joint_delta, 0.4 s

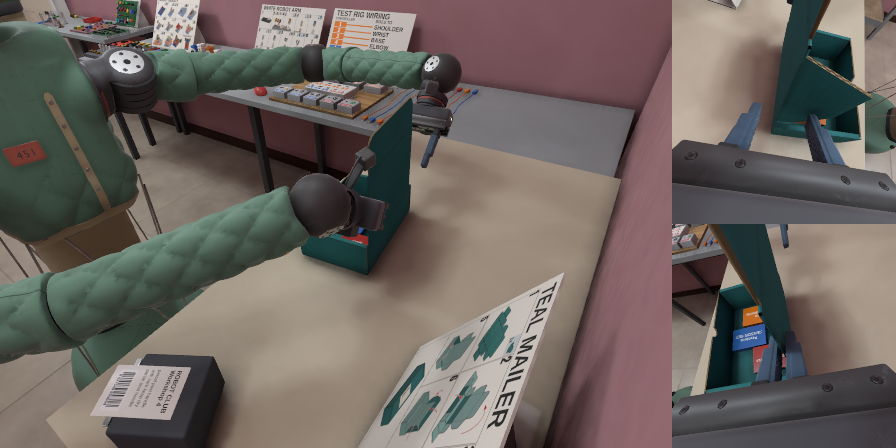R joints 82 5 -78 73 116 -58 -48, 805 353 148, -22 78 -59, 96 27 0, 7. L joints 57 77 -49 91 126 -79 -67, 743 563 142, 16 -72 -68, -97 -22 0, 55. Torso joints 508. Base. Camera 1189 -94 586, -57 53 -62, 71 70 -6

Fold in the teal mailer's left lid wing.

R502501496505494510511493 L489481511508527533510461 B500500500
